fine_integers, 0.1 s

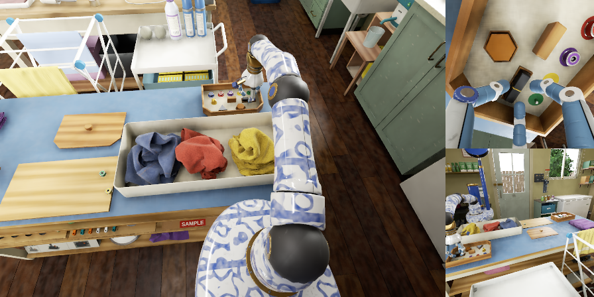R 726 -46 36, 8 2 -100, 100 -1 8, 34, tips 0 -25 147, 21 13 146, -22 12 147. Base. Camera 10 144 737, 54 -5 -84, -10 -100 0
72615,-4638,3555,21998,21761,1122,3391,0,-2510,14661,2119,1282,14635,-2177,1229,14690,0,0,0

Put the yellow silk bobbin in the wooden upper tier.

72531,-4624,6723,21997,21760,1127,3428,0,-2509,14659,2132,1289,14625,-2175,1312,14688,-7,21,2
